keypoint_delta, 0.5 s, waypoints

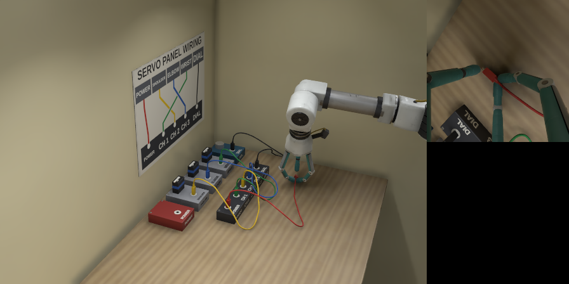R 265 811 1341, 7 94 33, -19 34 -92, 22, tips 0 -39 199, 6 3 199, -5 3 200. Base. Camera 1587, 0 46 89, 100 -1 0

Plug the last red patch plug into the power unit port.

R488541443520396594527428629t500501500i500500500m500500501 B500500500
